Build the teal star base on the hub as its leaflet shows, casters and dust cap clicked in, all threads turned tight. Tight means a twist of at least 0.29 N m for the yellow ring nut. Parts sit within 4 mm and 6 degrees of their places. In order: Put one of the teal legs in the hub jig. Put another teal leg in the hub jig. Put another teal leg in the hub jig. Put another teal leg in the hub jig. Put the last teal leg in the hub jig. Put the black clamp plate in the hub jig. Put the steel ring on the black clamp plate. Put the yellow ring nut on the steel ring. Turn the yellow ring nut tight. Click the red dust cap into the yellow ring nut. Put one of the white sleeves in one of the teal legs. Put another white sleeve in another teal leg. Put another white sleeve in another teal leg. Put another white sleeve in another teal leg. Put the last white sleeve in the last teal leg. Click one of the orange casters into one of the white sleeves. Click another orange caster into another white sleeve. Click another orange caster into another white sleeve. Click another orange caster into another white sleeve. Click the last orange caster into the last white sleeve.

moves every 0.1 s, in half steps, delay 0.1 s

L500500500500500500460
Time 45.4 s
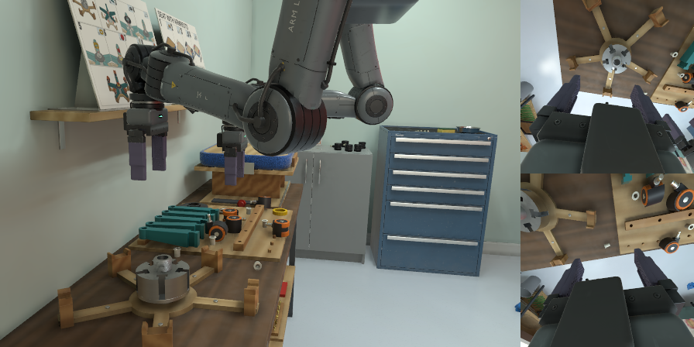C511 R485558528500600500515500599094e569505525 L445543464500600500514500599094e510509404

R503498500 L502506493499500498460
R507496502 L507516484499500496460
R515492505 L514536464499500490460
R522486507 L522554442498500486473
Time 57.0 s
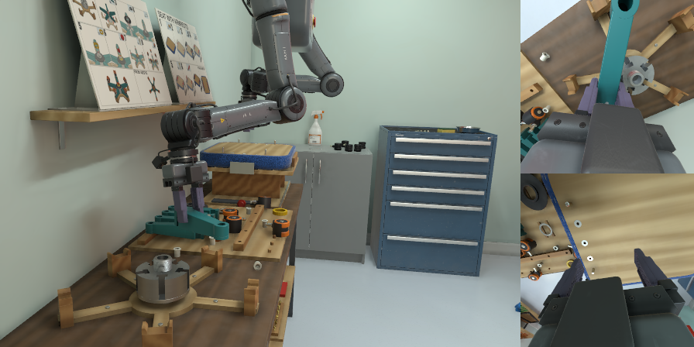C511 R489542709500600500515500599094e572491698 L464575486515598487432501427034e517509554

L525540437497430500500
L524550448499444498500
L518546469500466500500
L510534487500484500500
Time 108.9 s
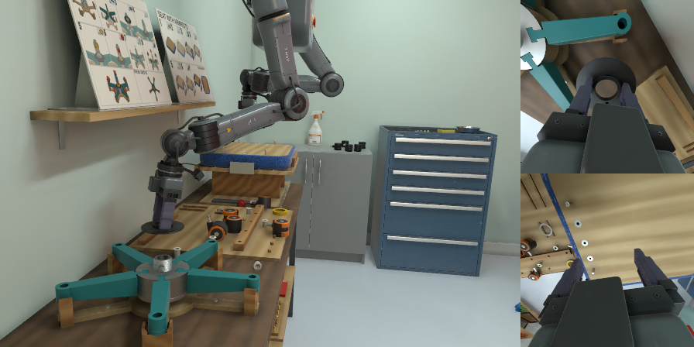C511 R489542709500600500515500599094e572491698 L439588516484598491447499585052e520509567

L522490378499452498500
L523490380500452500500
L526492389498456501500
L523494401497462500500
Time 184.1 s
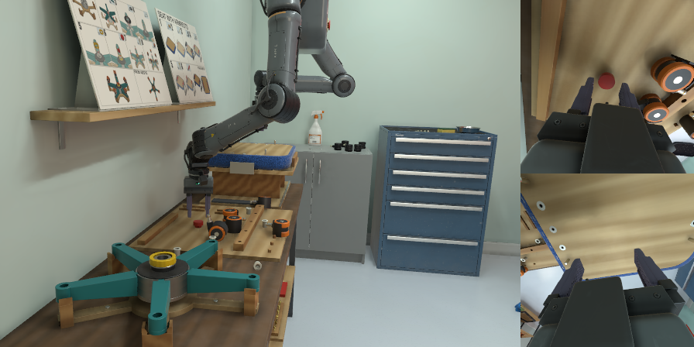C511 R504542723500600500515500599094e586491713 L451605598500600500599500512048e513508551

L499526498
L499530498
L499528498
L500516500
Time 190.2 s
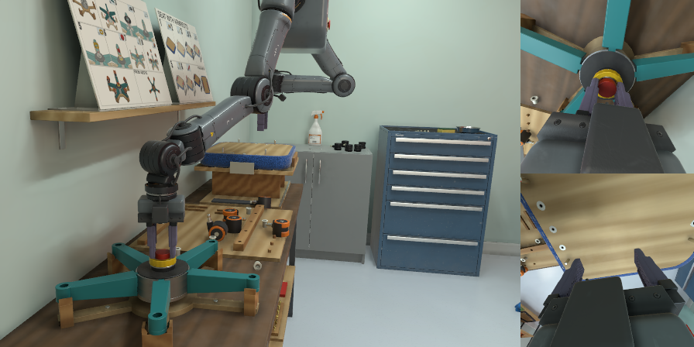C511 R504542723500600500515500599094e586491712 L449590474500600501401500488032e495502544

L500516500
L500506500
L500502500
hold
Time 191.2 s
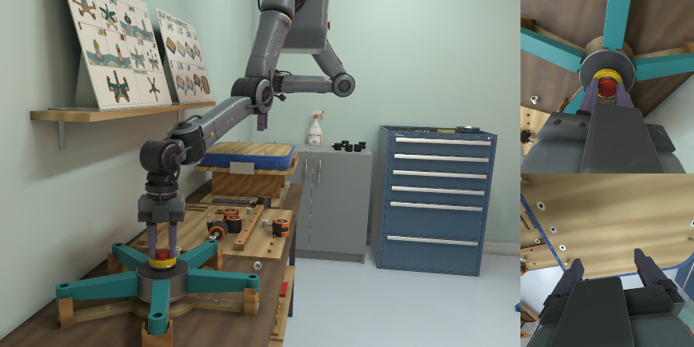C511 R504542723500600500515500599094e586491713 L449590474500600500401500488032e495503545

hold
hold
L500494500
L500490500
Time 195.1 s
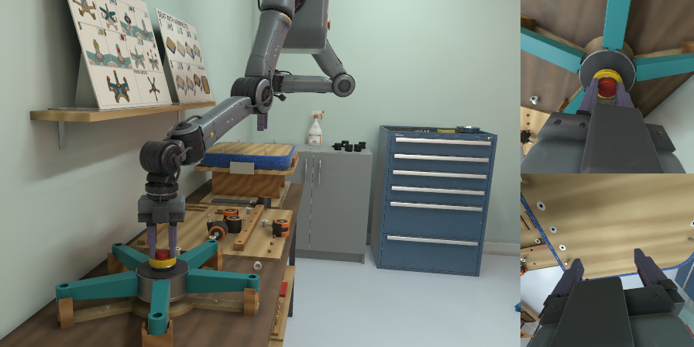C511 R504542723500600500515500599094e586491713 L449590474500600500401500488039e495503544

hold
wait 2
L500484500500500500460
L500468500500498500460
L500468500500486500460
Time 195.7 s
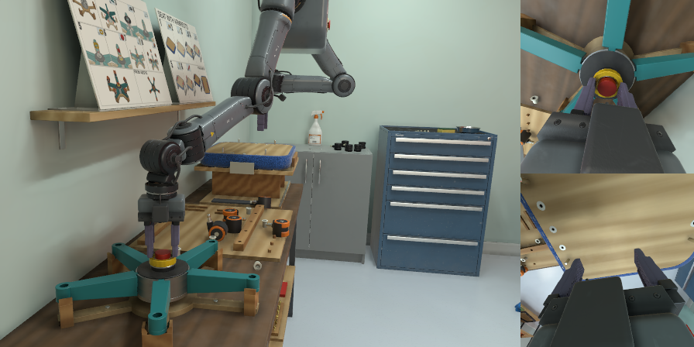C511 R504542723500600500515500599094e586491713 L449589474500600500401500488042e495503545

L501474502500472500462
L500480500500466500500
L500486500500468500500
L500492500500482500500
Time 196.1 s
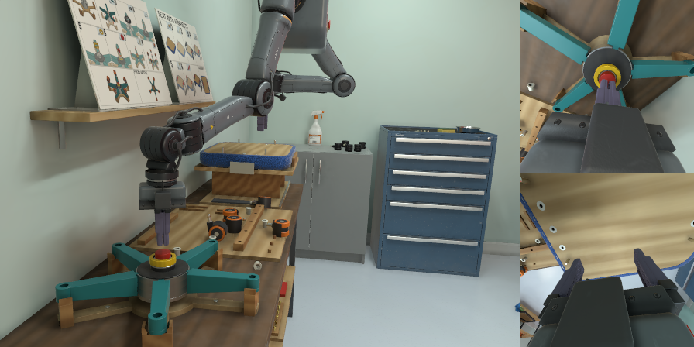C511 R504542723500600500515500599094e586491713 L450583474500600500404500471000e496504548

hold
hold
L499512498
L500522500
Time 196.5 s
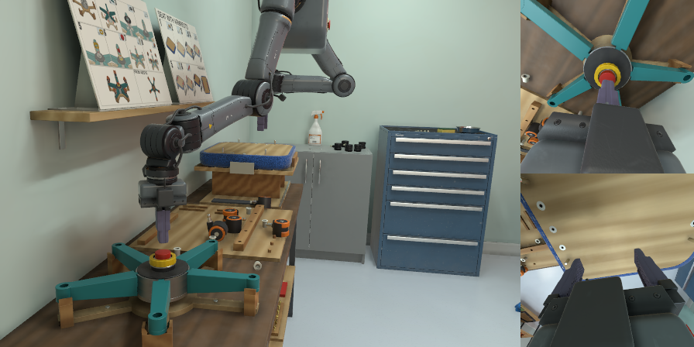C511 R504542723500600500515500599094e586491713 L450582474500600500407500463000e495504548

L500526500
L500526500499498498500
L500518500
L500510500500500500500
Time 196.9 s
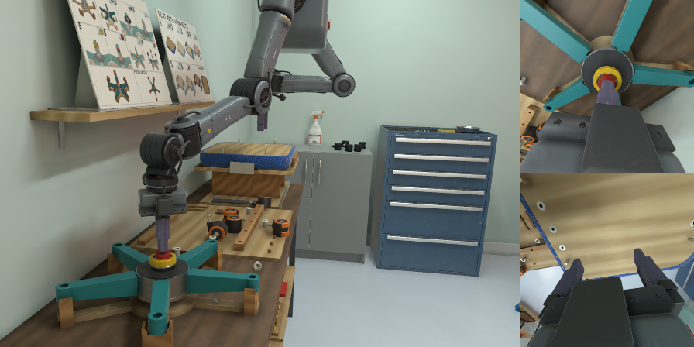C511 R504542723500600500515500599094e586491713 L449587474500600500407500463000e494504547

L500506500
hold
hold
L501512502
L501520502
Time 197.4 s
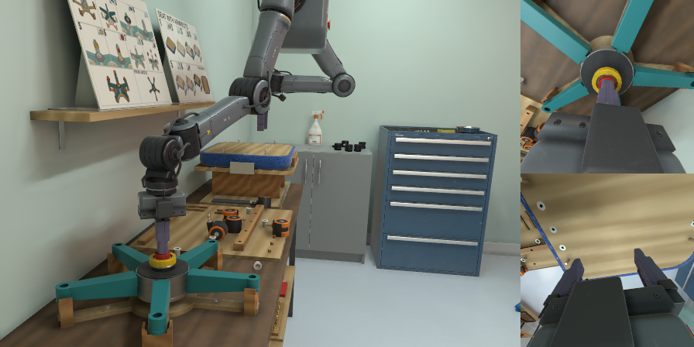C511 R504542723500600500515500599094e586491712 L449588473500600500407500463000e494503546

L500526500
L500530500
L500532500
hold
hold
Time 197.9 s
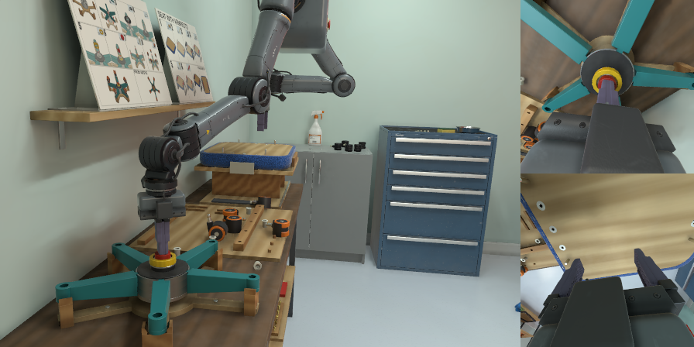C511 R504542723500600500515500599094e586491712 L449588474501600501407501463000e493503546

L500526500
L500518500
L500512500
L500506500
L500504500
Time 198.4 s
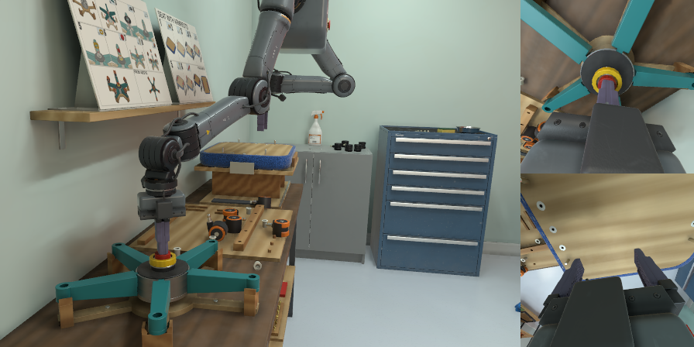C511 R504542723500600500515500599094e586491713 L449588474501600501407501463000e494503546

hold
hold
L500490500498500501540
L500478500
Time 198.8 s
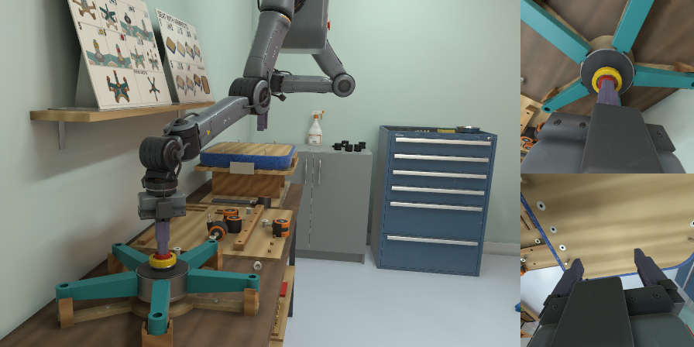C511 R504542723500600500515500599094e586491713 L449588474500600500407500463000e494503546

L502470499
L502472499
L500484500
hold
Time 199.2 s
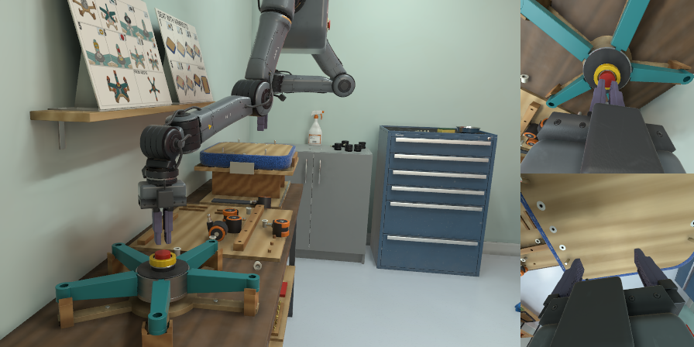C511 R504542723500600500515500599094e586491713 L450582473500600500407500463018e495504548

hold
hold
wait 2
L500516500
L500532500
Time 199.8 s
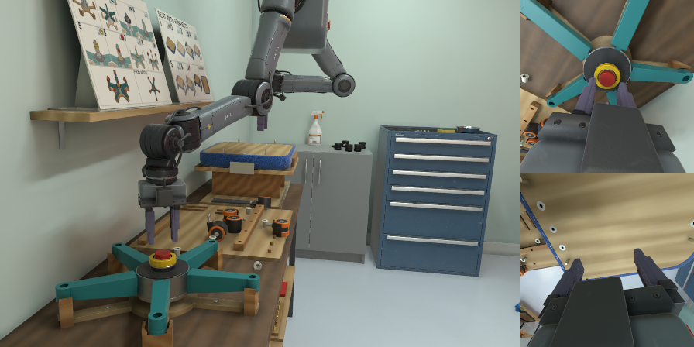C511 R504542723500600500515500599094e586491713 L449582473500600500407500463040e495504548

L500536500
L500532500
L500520500
hold
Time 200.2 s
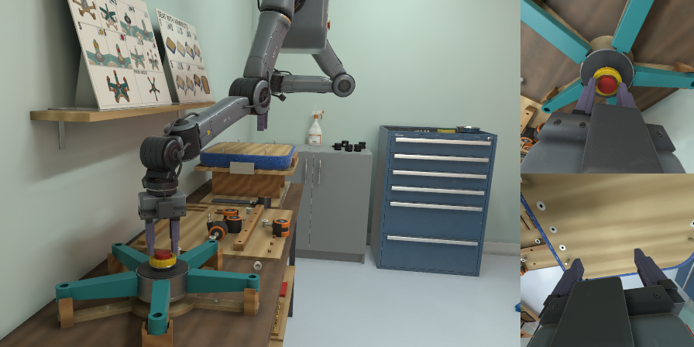C511 R504542723500600500515500599094e586491713 L449589474500600500407500463040e493503546

hold
L500500500500500500460
hold
hold
hold
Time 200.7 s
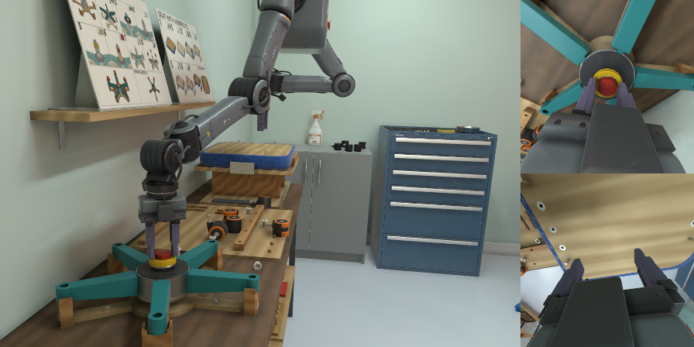C511 R504542723500600500515500599094e586491713 L449590474500600500407500463040e493503546

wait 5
L500498500
hold
hold
hold
L500500500500500500511
hold
hold
hold
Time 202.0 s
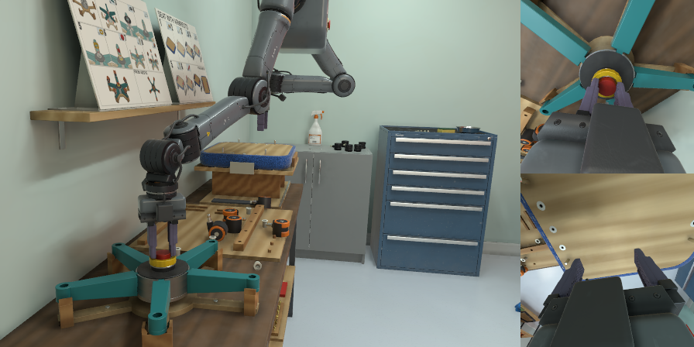C511 R504542723500600500515500599094e586491713 L449590473500600500407500463031e493503546

hold
hold
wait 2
L501486502500500500496
L503470503500504500500
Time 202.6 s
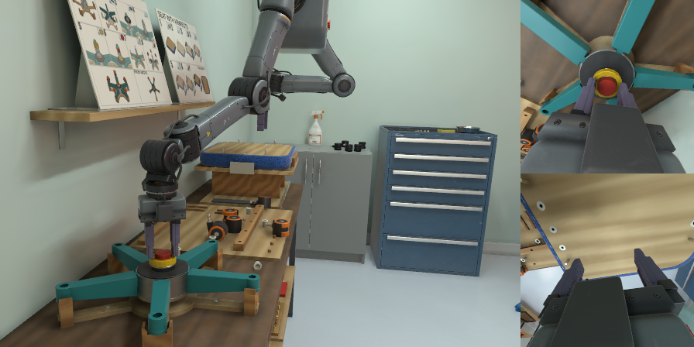C511 R504542723500600500515500599094e586491713 L449590473500600500407500463042e493503546

L503470510500512500500
L505478522502524499500
L508488540502546499500
L513496555500566500500
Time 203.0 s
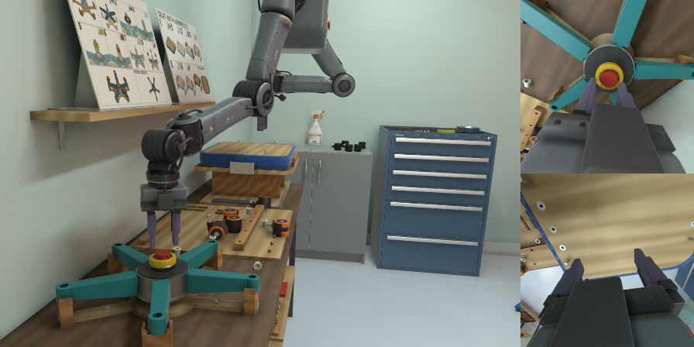C511 R504542723500600500515500599094e586491713 L450584476500600500404500472038e497505550

L518504567500578500500
L519506571500582500500
L516508571500582500500e550512536
L516512571502582499500
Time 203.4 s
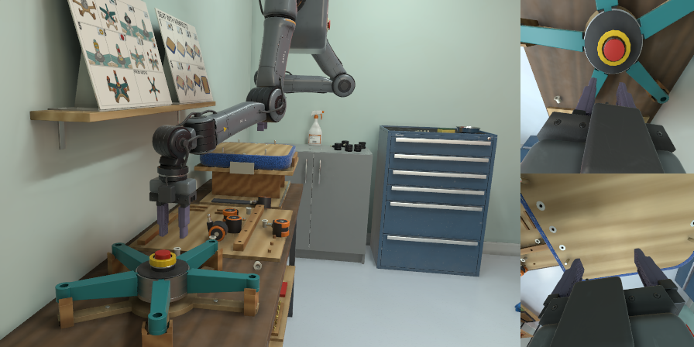C511 R504542723500600500515500599094e586491713 L453584490500600499404500528038e506510561

L517512569502582499500
L516512571500582500500
L516514571500582500500
L517514569502582499500
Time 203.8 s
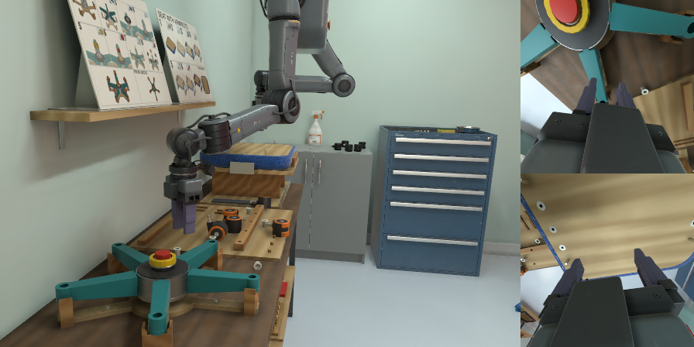C511 R504542723500600500515500599094e586491713 L456586506500600499440501580038e517511567

L517514569503582500500
L516514571501582502500
L517516572500582500500
L517516569500582500500
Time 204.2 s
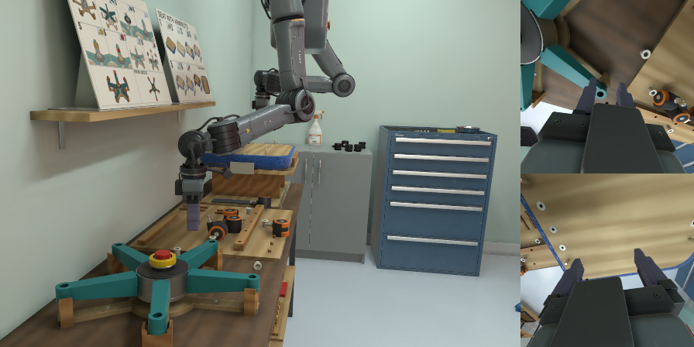C511 R504542723500600500515500599094e586491713 L460589522500600499500501600038e528510569

L516516568502582499500
L517518569502582499500
L516518571500582500500
L517518569500582500500
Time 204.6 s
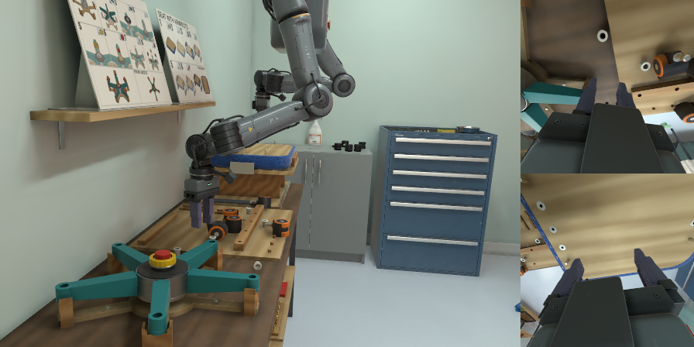C511 R504542723500600500515500599094e586491713 L463593537500600499560500580038e539506561

L516520568503580500500
L515522564503574500500
L512520551500558500500
L507520533500540500500
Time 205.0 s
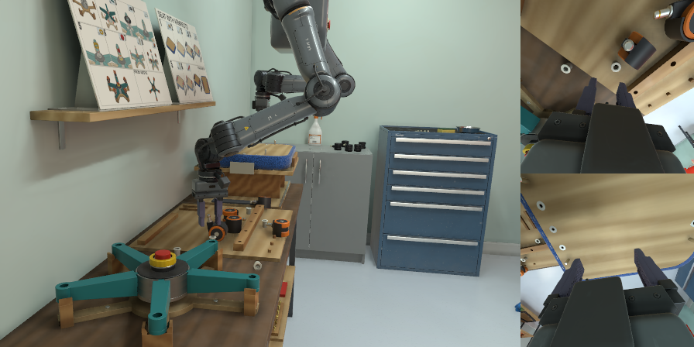C511 R504542723500600500515500599094e586491713 L467597552500600500595500531038e542501547

L504526517501522502500
L501528504501508502500
L500518500
hold
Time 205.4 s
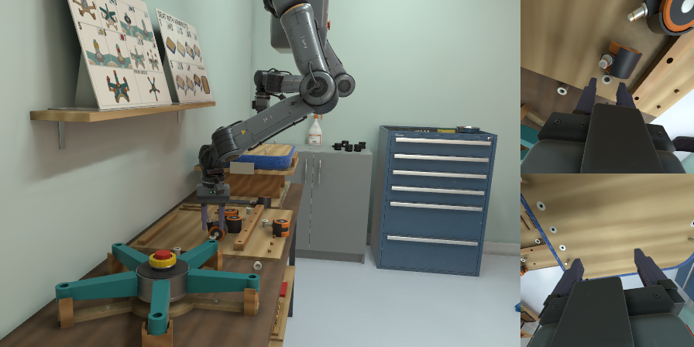C511 R504542723500600500515500599094e586491713 L468603557500600500599500511038e540500541

hold
hold
L500512500
L498526501e491508508
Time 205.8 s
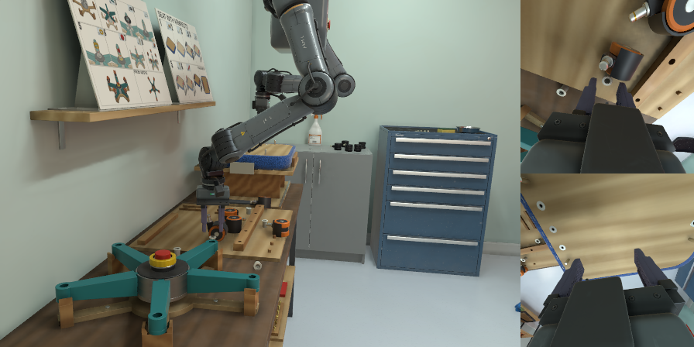C511 R504542723500600500515500599094e586491713 L468604557499600500599501512038e539500541

L497530500
L500526500
L500516500
L500506500
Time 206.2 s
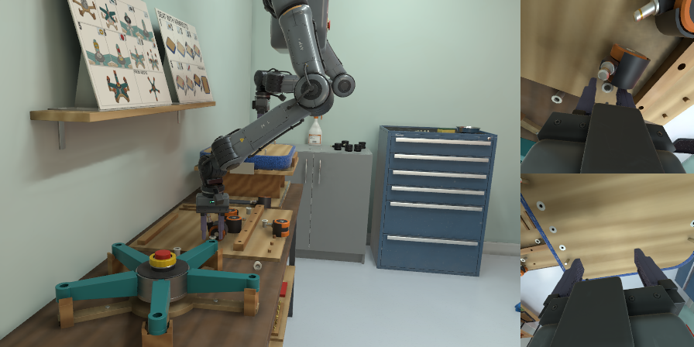C511 R504542723500600500515500599094e586491713 L467610557500600500599500512038e537502542

hold
L502500499500500500462
hold
hold
hold
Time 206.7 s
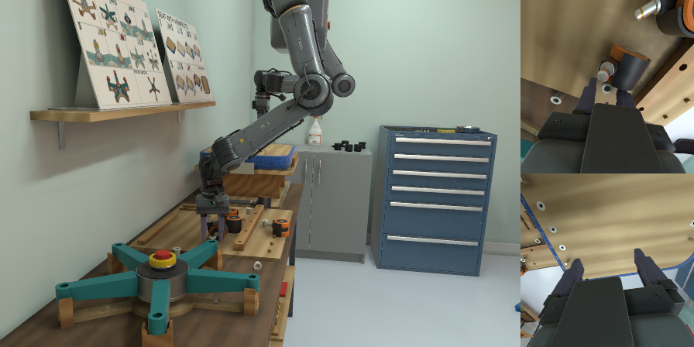C511 R504542723500600500515500599094e586491713 L467610557499600500599501512036e536502542

hold
hold
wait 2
L500482500
L500464500
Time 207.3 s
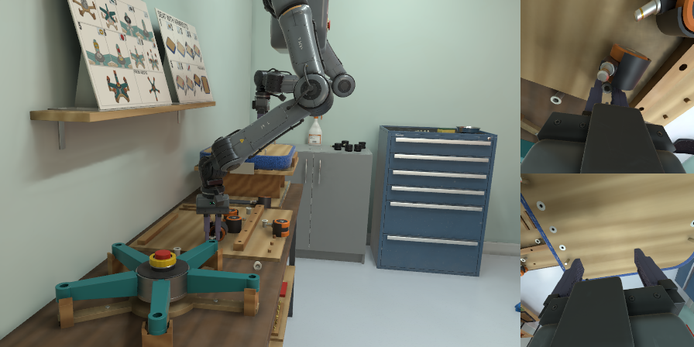C511 R504542723500600500515500599094e586491713 L467610557499600500599501512020e537502542

L500450500
L502444496499496498500
L504454483499488498500
L511470467502478499500
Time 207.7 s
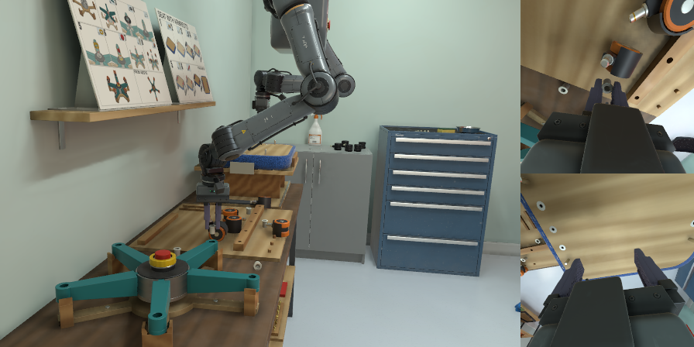C511 R504542723500600500515500599094e586491713 L468600557499600500599501513020e541500542

L519476439502460499500
L527478414500444500500
L535482396500434500500e527502538
L538484388500428500500e515506539
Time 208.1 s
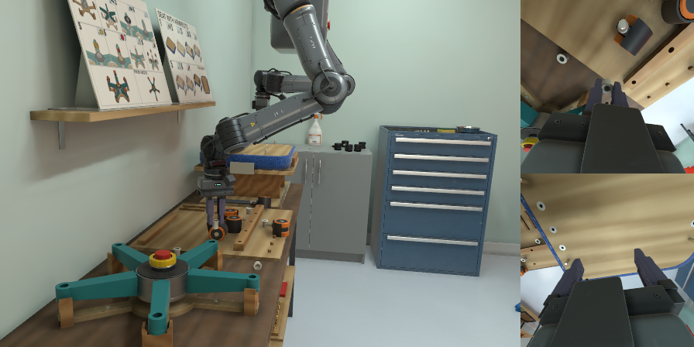C511 R504542723500600500515500599094e586491713 L472593544500600500591500541020e547500547

L537486387500424500500
L535486384499424498500
L536488382499424498500
L537490384499424498500
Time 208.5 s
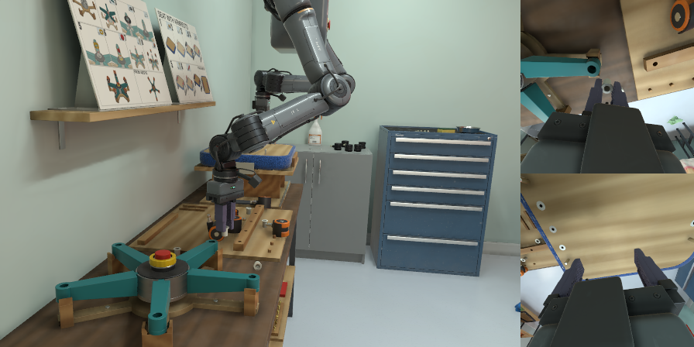C511 R504542723500600500515500599094e586491712 L481590519500600501554500584020e547502554

L537490384499424498500
L536490382498426501500
L537494384498426501500e461502467
L537496387499426498500
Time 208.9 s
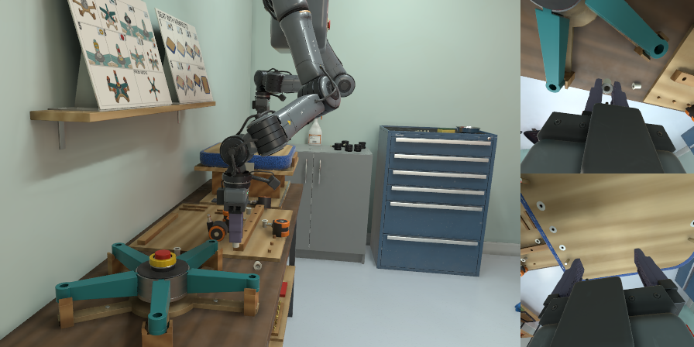C511 R504542723500600500515500599094e586491712 L490588493499600500499500600020e540503549

L532498399499432498500
L527500411499442498500
L520504438499460498500
L511506464497478500500
